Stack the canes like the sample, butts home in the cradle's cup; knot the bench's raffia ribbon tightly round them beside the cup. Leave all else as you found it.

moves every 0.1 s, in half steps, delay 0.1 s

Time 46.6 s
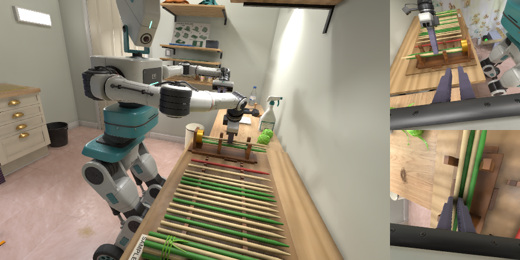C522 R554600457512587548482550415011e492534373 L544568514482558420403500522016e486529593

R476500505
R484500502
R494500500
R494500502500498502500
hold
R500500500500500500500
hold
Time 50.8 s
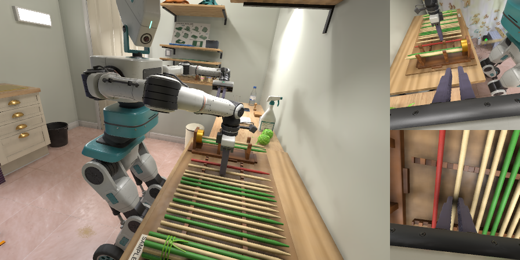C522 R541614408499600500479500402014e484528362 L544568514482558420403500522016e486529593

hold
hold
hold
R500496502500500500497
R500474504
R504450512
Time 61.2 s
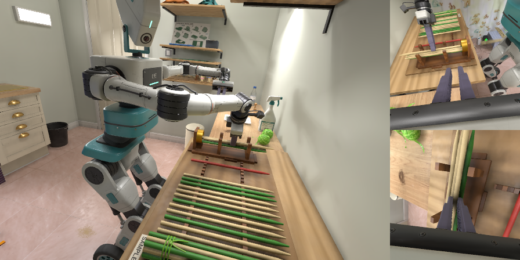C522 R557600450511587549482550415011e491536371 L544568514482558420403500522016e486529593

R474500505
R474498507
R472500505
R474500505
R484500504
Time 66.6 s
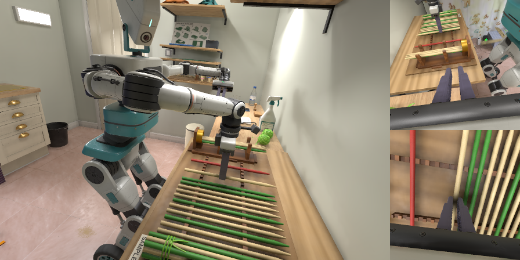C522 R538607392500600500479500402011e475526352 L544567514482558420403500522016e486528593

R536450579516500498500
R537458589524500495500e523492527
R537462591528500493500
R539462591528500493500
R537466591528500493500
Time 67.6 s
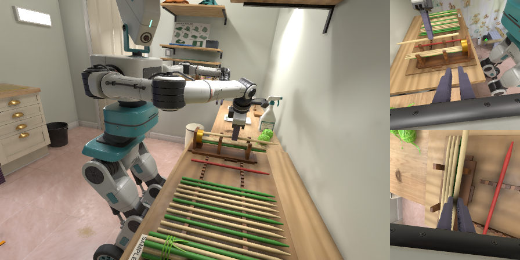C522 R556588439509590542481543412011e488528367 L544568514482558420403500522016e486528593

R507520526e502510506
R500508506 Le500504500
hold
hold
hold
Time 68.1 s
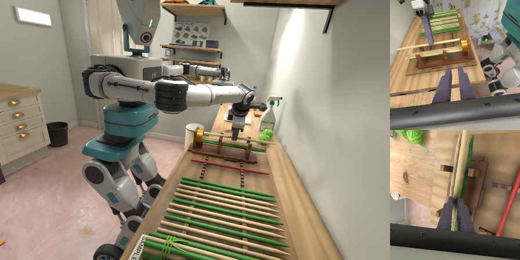C522 R557592447511587548482550415011e490530369 L544567514482558420403500522016e486528593

hold
R500520500
R500538498
R500540498
R498532498
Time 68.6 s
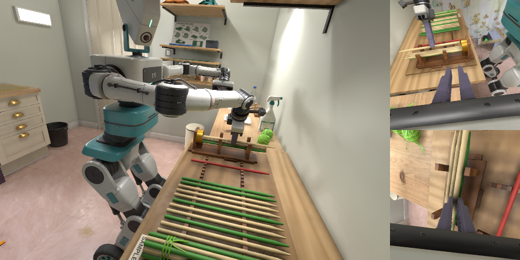C522 R557597446511587548482550415011e490532369 L544568514482558420403500522016e486528593

R488518502
R478504505
R474500505
R472500507
R474500507
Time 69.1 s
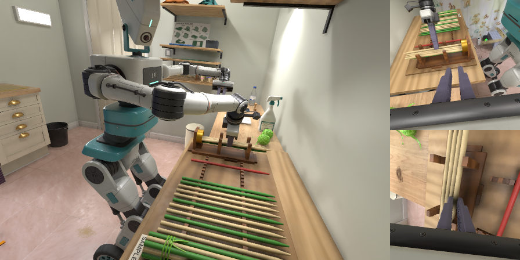C522 R552601447511587548482550415011e488534367 L544568514482558420403500522016e486528593

R476498505
R484498502502500500500
hold
hold
hold
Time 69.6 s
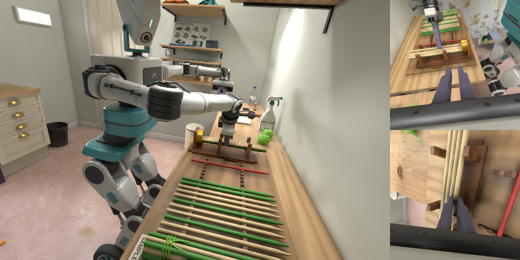C522 R549600448512586549481550416011e486534364 L544568514482558420403500522016e486528593

R500500500500500500500
hold
hold
hold
R498500500500500500506
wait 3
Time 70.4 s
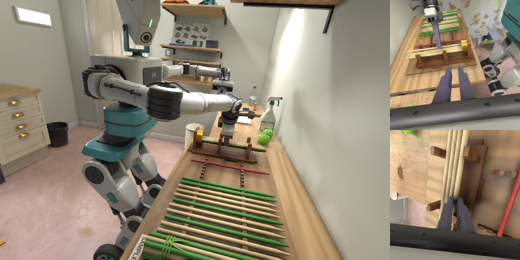C522 R549600448513586549481550416017e486534363 L544568514482558420403500522016e486528593

R500494498
R496480490500498502500
R491472474496498502497
R492476444488500504500
R490486420482500507500
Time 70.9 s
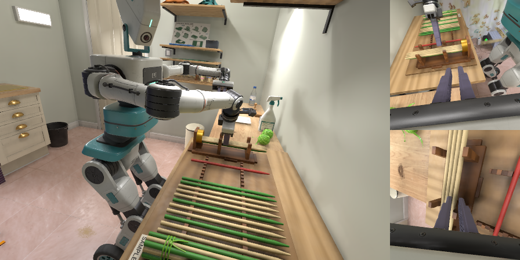C522 R548597445511587548482549415017e485532362 L544568514482558420403500522016e486528593

R479500409478500507500
R467514407476498507500
R459522407476498507500e469482469
R455524409476500505500
R453526411476500505500
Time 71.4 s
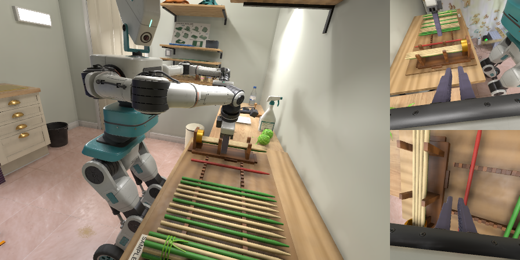C522 R541598421506595530480530407014e478526354 L544568514482557420403500522016e486528593

R455526411478500507500
R455526411478500507500
R455526413476500507500
R457524415476500505500e469492479
R466520433482500505500e473492483
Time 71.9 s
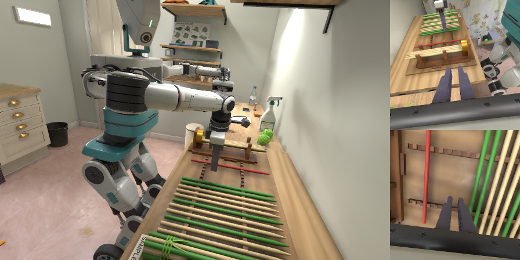C522 R528605396502600508479509403014e468526346 L544568514482558420403500522016e486528593

R483510466
hold
R502498500498500500500
R500500500
hold
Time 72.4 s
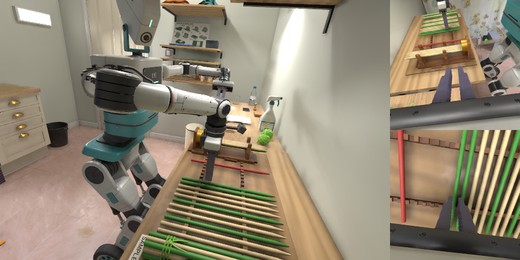C522 R524607387500600501479500402014e464525343 L544568514482558420403500522016e486528593

R510502498
R534506495
R550512492
R548518491
R538520493
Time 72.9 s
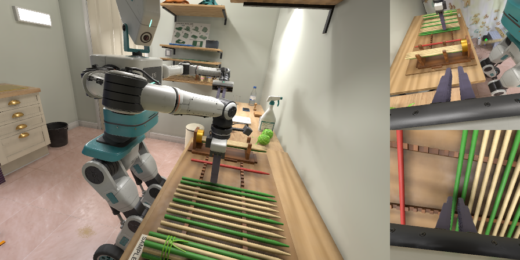C522 R530609385500600500479500402014e468526346 L544568514482558420403500522016e486528593

R520524495
R506524500
hold
hold
R500500498
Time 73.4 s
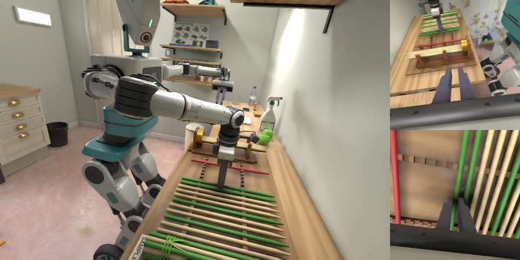C522 R535614385500600500479500402014e472529349 L544568514482558420403500522016e486528593

R500500498500500500495
hold
hold
hold
R500490502
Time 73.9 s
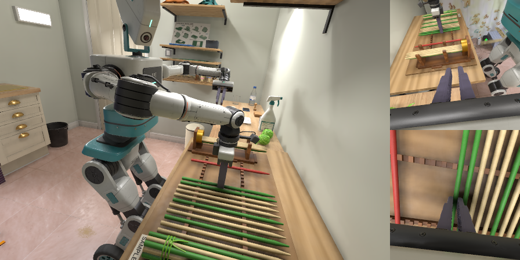C522 R535614384500600500479500402011e472529348 L544568514482558420403500522016e486528593

R502468504
R508450516500500500497
R519444539502500500500
R528448563508500498500
R532456577514500496500e529484529
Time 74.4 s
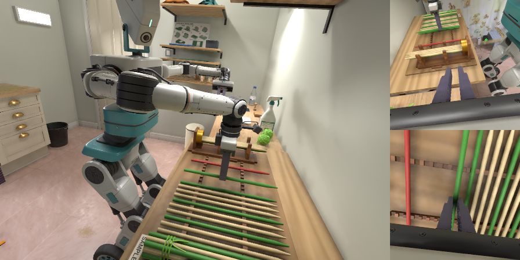C522 R537606387500600500479500402011e474525350 L544567514482558420403500522016e486528593

R535464583518500495500e527488529
R535468587522500495500
R533470587524500495500
R533472587526500495500
R533472589526500493500
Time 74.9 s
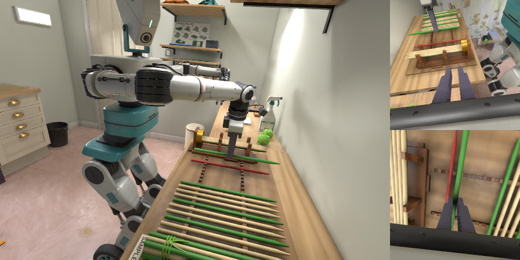C522 R547594412504598518479519404011e481523358 L544568514482558420403500522016e486529593

R533474589524500493500
R531478591522500493500
R527486593522500493500e521510529
R523496591522498493500e521514529
R521506585518498493500
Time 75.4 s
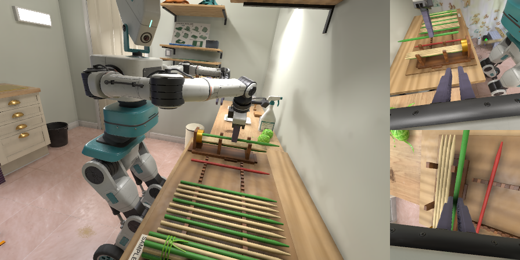C522 R555588437509591540481541411011e488526367 L544567514482558420403500522016e486528593

R518518575512500494500
R514532560506500496500
R509534540
R505520518
hold
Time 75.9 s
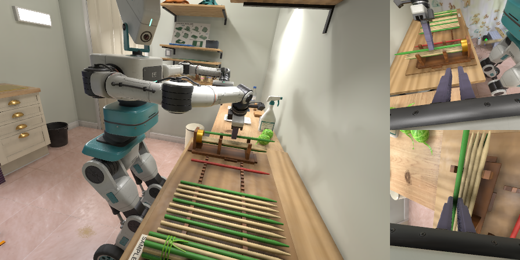C522 R559594456511587548483549415011e493532376 L544568514482558420403500522016e486528593

hold
hold
hold
R502512502502500500500
R502522502
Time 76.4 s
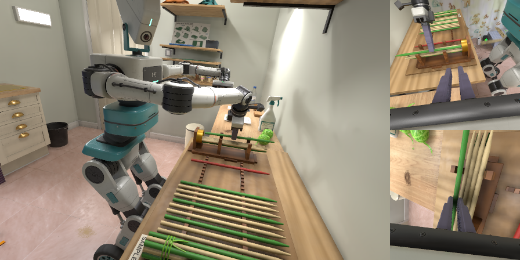C522 R559595456512587548483550415011e493532376 L544568514482558420403500522016e486528593

R496516502
R490504504
R478502505
R468502505
R464500507
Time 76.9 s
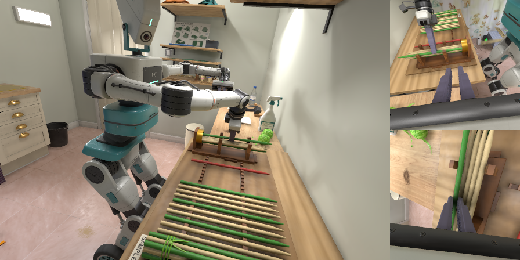C522 R556598457512586549483551415011e493534375 L544568514482558420403500522016e486528593

R464502507
R478500503
hold
R494502502
hold
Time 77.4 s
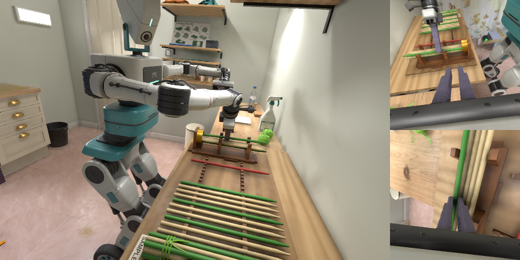C522 R551598458513586549483551415011e491533371 L544568514482558420403500522016e486528593

hold
R500500500500500500500
hold
hold
hold
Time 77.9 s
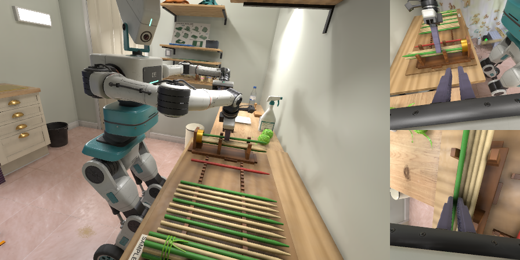C522 R551598458513586549483551415011e491533371 L544568514482558420403500522016e486528593

hold
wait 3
R500500500500500500506
hold
hold
hold
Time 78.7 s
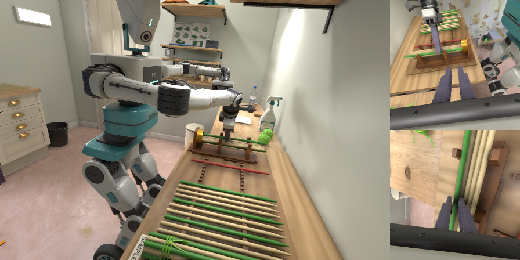C522 R551597459513586549483551416017e491533371 L544568514482558420403500522016e486528593

hold
R496494492
R491480482498498502497
R487474460496498504500
R488482434492500504500
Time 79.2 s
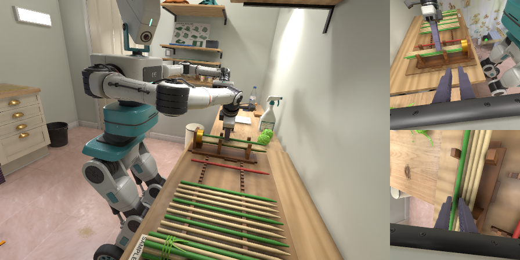C522 R550594456512587549483550415017e490532370 L544568514482558420403500522016e486528593

R487490414490502504500
R487490404488502504500
R481498403486500506500
R471510405482500507500
R465518407482500505500e465482463
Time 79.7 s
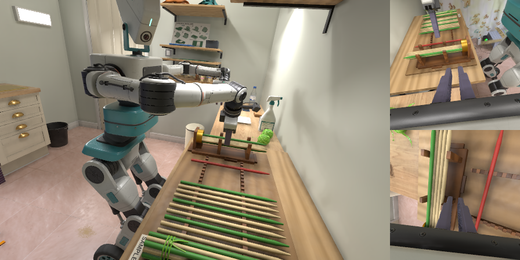C522 R546592431508592539480540410014e482529359 L544568514482557420403500522016e486528593

R461522409482500505500e463486463
R459524411480500505500
R459526411480500505500
R459526411482500505500
R459526409482500507500
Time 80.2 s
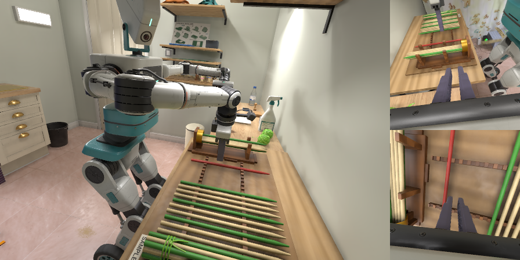C522 R535599406505597522479523405014e472526348 L544568514482557420403500522016e486528593

R459526409480500507500
R459524411480500505500e463494477
R461524413480500505500
R463522415482500505500
R472516439488500502500
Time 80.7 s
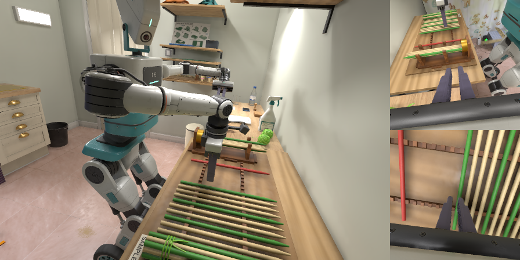C522 R524606381501600504479504402014e461526341 L544568514482558420403500522016e486528593

R487508474494500502500
hold
R502500502
hold
R516502498
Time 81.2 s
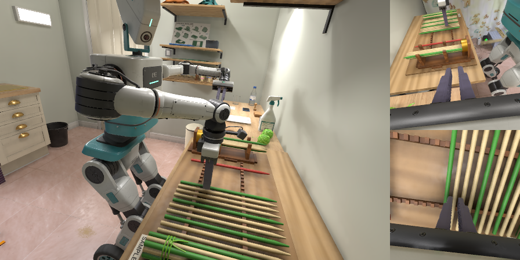C522 R522607375500600500479500402014e457527339 L544568514482558420403500522016e486528593

R540508493
R552514492
R548518493
R532522495
R512526498
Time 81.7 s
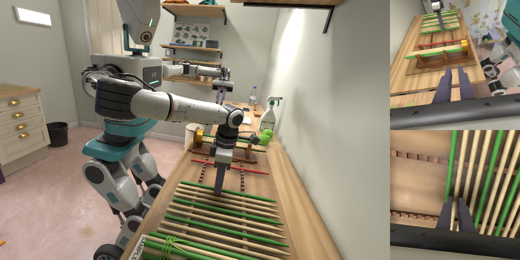C522 R532611374499600500479500402014e464528343 L544568514482558420403500522016e486528593

R502520498
R500514498500500498496
hold
hold
hold
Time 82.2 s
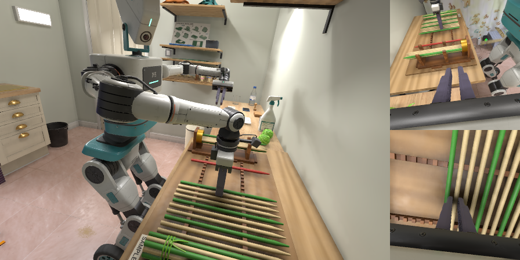C522 R533612374500600501479501402013e465530343 L544567514482558420403500522016e486528593

hold
R500512502
R500504502500500500497
R502482506
R506456516
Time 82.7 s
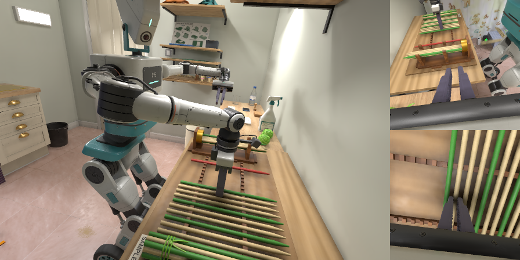C522 R533612373500600500478500402006e466530344 L544568514482558420403500522016e486528593

R519444541502500500505e523474517
R519458545504500500500e525476519
R511484524
hold
hold
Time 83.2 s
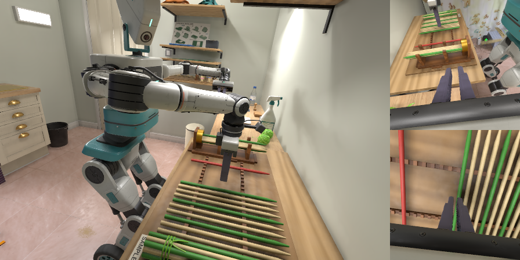C522 R536603381500600502479502402009e469525347 L544568514482558420403500522016e486528593

hold
R472508491498500500505
R441518482
R431520476498500500500
R439518480
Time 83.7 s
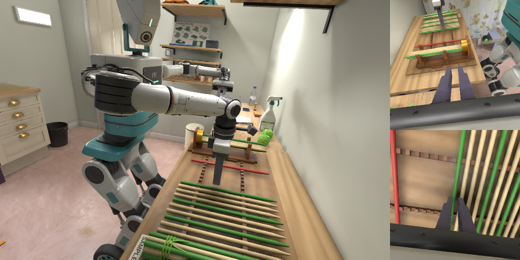C522 R528605378500600501479501402014e464526343 L544567514482558420403500522016e486528593

R466510489
hold
R498500500
hold
R504500500
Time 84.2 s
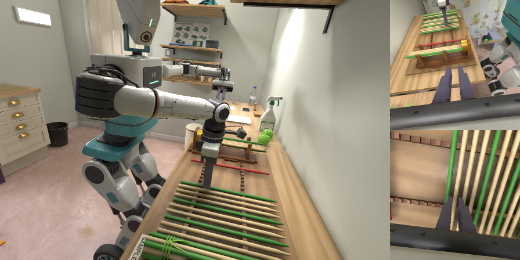C522 R522607376500600501479501402014e457527339 L544568514482558420403500522016e486528593

R526506493
R546512489
R550516488
R542518491498500500500
R524522495
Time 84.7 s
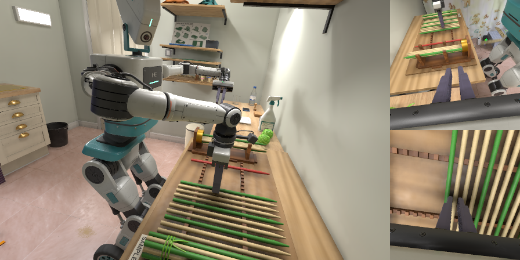C522 R531610374500600501479500402014e463528342 L544568514482558420403500522016e486528593

R508526498
R502516500
R500508500
hold
R500500500500500500496
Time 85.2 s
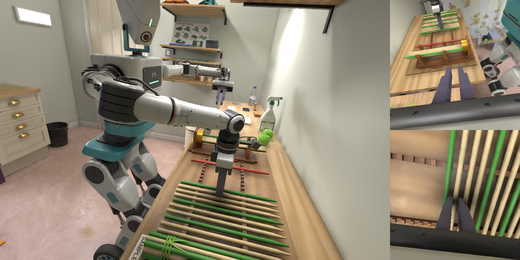C522 R533614373500600500479500402014e466530344 L544568514482558420403500522016e486528593

hold
hold
hold
R500494502500500500497
R502474504
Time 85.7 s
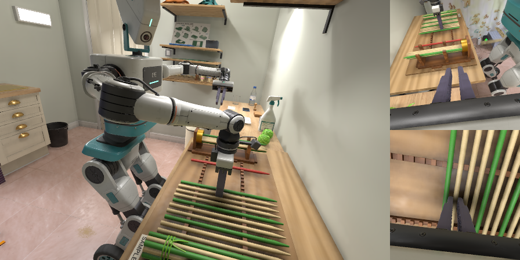C522 R533614373500600500479500402011e466530344 L544568514482558420403500522016e486528593

R506450512e500474502
R517442539504500500500e518468515
R530446567506500500500e533476527
R537456585512500498500
R535466593516500496500
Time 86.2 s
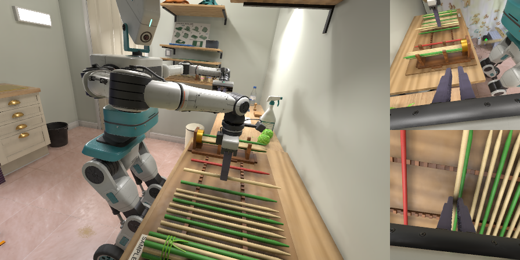C522 R538601384500600503479503402011e470524347 L544568514482558420403500522016e486528593

R533472597520500495500
R535474597522500495500
R535474597522500495500
R535474597520500495500
R535474599520500495500e529500535
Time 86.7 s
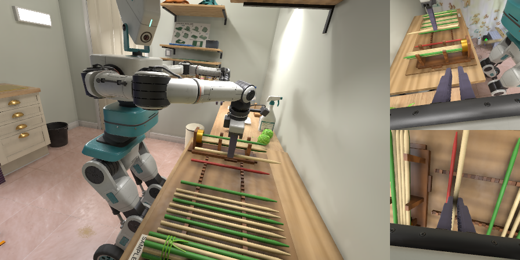C522 R547593411504597522479522405011e479525356 L544568514482558420403500522016e486528593

R535476599522500493500e529502535
R531482599522500493500e527506535
R529488601522500493500
R527494599522500493500
R523504595520498493500
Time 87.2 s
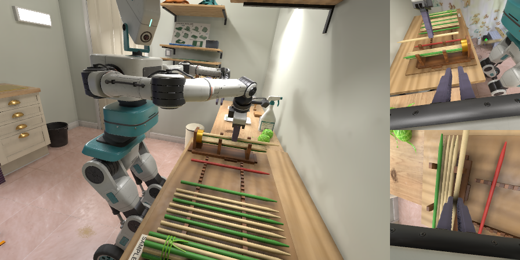C522 R556588439509591541481542411011e488526367 L544568514482558420403500522016e486528593

R516526574514500494500
R511542546
R505532520
hold
R500500500
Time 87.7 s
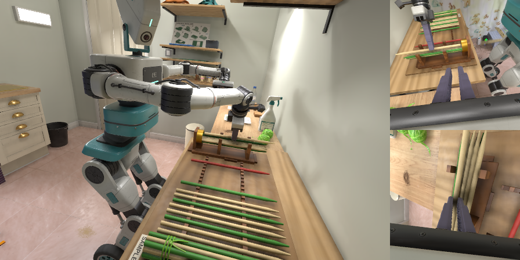C522 R559595454511587548482549415011e492533374 L544568514482558420403500522016e486528593

hold
R500502500
R500512500502498500500
R498522502
R490516504
R478506505
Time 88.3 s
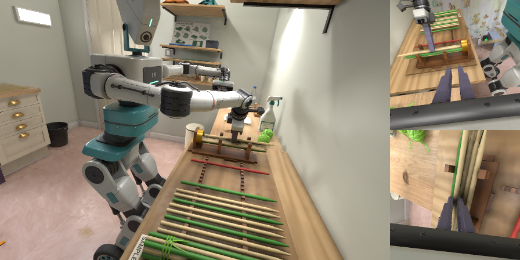C522 R558598454511586549483550415011e492535374 L544568514482558420403500522016e486528593

R472500505
R472500505
R472500505
R474500505
R484500502
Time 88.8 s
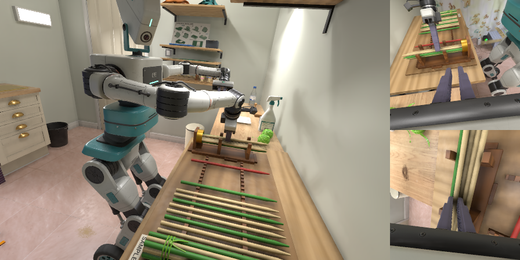C522 R551598455512586549483550415011e490534370 L544568514482558420403500522016e486528593

hold
R494502502
hold
R500500500500500500500
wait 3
R500500500500500500506
hold
hold
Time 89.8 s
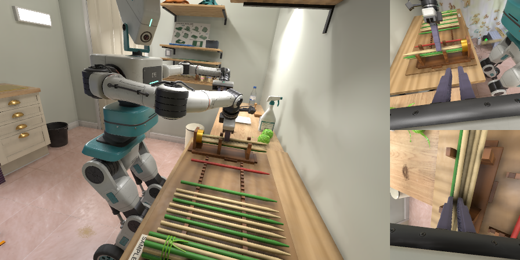C522 R551598456512586549483551415011e490534369 L544568514482558420403500522016e486528593

hold
R498502496
R496490490498500502500
R491476480498500502497
R491474462490500504500
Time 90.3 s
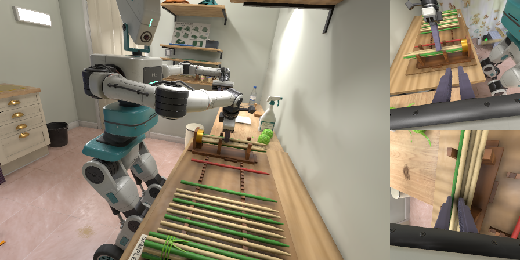C522 R550597455512586549483550415017e489533369 L544568514482558420403500522016e486528593

R490484442480500507500
R492492430474500507500
R490494422472500509500
R480506425470500509500
R466524435470500507500
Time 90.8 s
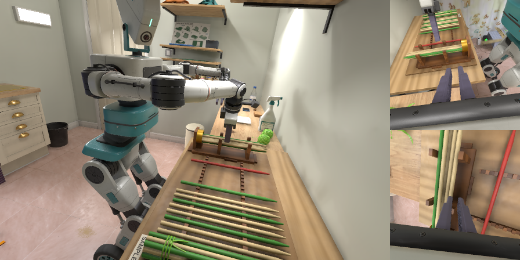C522 R548592439507594533480533408014e487526366 L544568514482558420403500522016e486528593

R454542447470500507500
R449552454472500507500e496490496
R449554460474500507500
R455548465478500505500
R471530479486500502500
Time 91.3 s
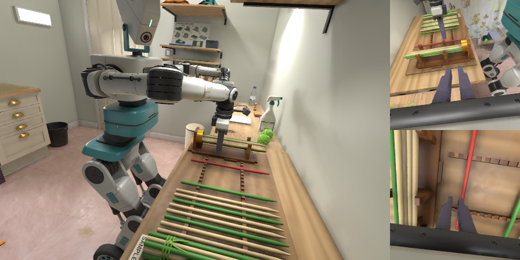C522 R536603424501600506479506402014e486523364 L544568514482558420403500522016e486528593

hold
hold
R500500500
R502500500
R520504495
R544510491
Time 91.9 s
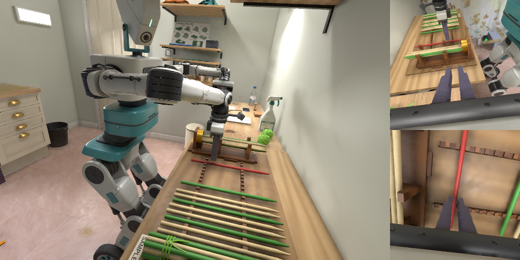C522 R532607421500600500479500402014e486524364 L544568514482558420403500522016e486528593

R552516488
R546518491
R530522495500500500500
R512526500
R504518498
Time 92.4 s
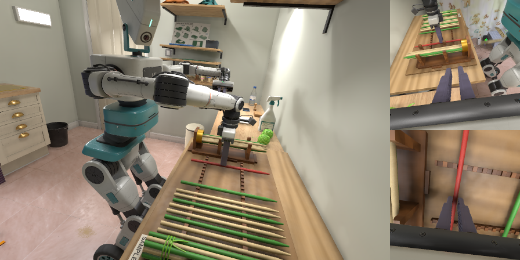C522 R543612419499600500479500402014e490528369 L544568514482558420403500522016e486528593

hold
hold
R500500502500500500496
hold
R500500500
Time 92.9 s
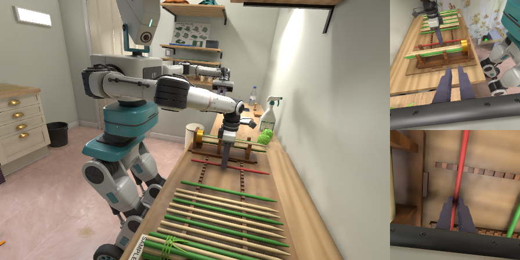C522 R544614419499600500479500402013e490529370 L544568514482558420403500522016e486528593

R500500500500500500497
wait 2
R500498500
R500480500
R504454502502500498500
R516428506510500498500
